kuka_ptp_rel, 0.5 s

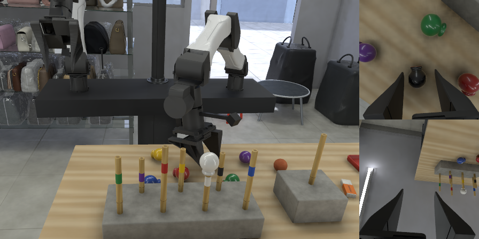R joints 0 -28 127 27 90 0, 378 -300 1029, 80 0 -60, 0 100 0, 58. L joints 34 59 54 65 102 -107, 532 78 825, 14 16 -98, 63 -77 -3, 58. Camera 1199 -141 1252, -89 18 -41, 17 98 5

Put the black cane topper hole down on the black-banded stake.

L: PTP_REL {A1 0.41, A2 0.81, A3 1.06, A4 -1.87, A5 0.28, A6 0.03}
L: GRIP(42.7)
